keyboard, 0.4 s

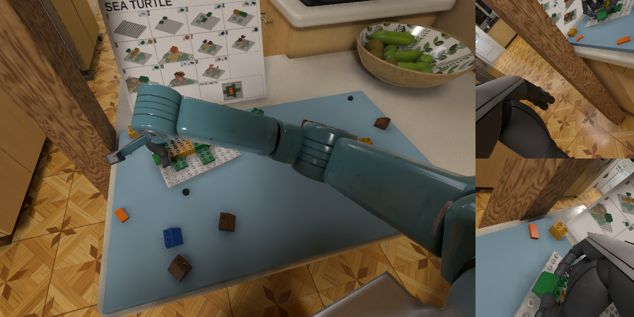R -183 427 341, 2 100 -3, -51 3 86, 15, tips 18 25 107, 18 67 108, 7 44 63. L -471 333 42, 0 100 0, -1 0 -100, 96, tips 15 12 123, 21 -106 124, 4 -106 125. Base. Head -24 52. Camera 471, 0 79 61, 100 0 0

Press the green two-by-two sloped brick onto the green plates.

R> d1 f3 w2 e1 x15
